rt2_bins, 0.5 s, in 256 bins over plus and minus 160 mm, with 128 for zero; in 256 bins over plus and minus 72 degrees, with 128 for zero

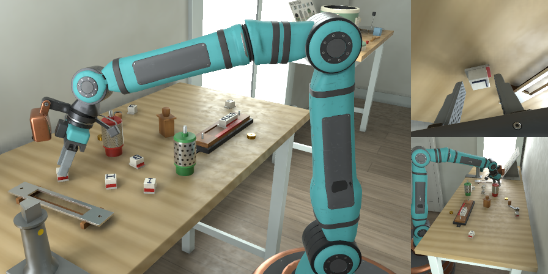R 632 446 34, 24 35 -91, -82 57 0, 44. Camera -145 943 518, 52 -74 -42, -82 -58 2

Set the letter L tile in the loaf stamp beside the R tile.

0 129 129 124 128 128 128 208
